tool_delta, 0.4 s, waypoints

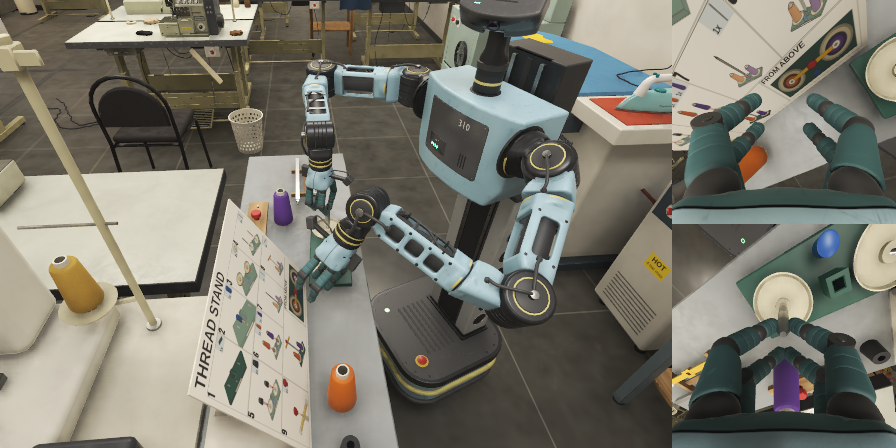R -36 657 829, 0 100 0, -41 0 -91, 7, tips 18 -12 130, 19 11 131, -19 6 130, -19 -5 130. L -40 624 522, -46 88 -11, 51 36 78, 46, tips 19 31 131, 19 -31 131, -19 -31 131, -19 31 131. Base. Camera 754, 0 66 76, 100 -1 0

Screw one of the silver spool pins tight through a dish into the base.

R509483500501500618493t500511495i500480490m500484491r500516491 L501500500499500501500t500500500i500500500m500500500r500500500 B500500500
